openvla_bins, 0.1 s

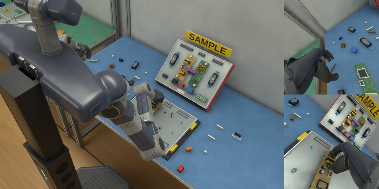R 62 53 1472, -1 68 73, 66 -54 52, 17, tips 15 31 124, 24 62 126, 7 63 125, -10 42 56, -22 41 51. L -349 -212 1601, -1 68 73, -48 64 -60, 52, tips 15 -13 124, 24 -80 125, 6 -80 125, -10 -40 66, -21 -39 60. Base. Camera 1978, 1 -68 -73

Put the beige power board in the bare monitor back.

127 130 129 128 128 128 4 128 128 128 128 128 128 128 128 128 128 128 128 128 128 128 128 128 128 128 128 128 139 128 128 128 128 128 128 128 128 128 128 128 128 128 128 128 128 128 128
